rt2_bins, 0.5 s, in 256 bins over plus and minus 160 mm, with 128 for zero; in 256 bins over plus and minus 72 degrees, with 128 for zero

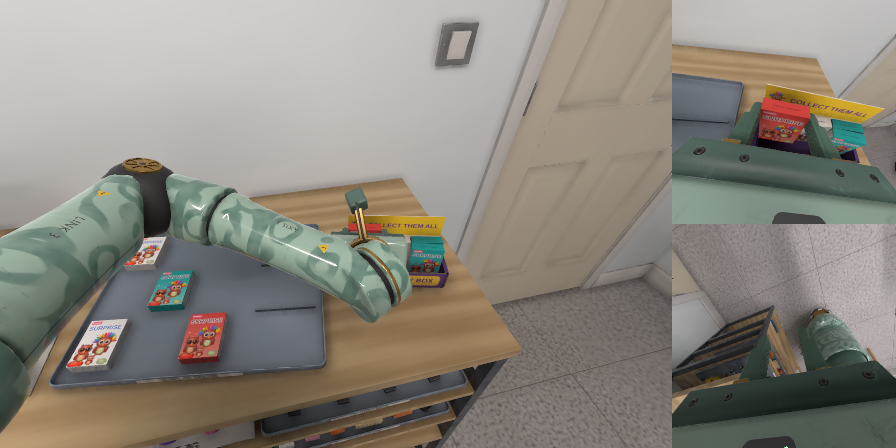R 461 -340 97, 1 0 -100, -89 -45 0, 39. L 556 139 121, 83 28 -48, 32 -95 1, 58. Base. Head 22 41. Camera 154 31 507, 70 28 -66, 37 -93 0

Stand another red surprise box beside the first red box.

0 128 128 128 128 128 128 165 132 132 93 129 126 128 130 128 128 128 128 128
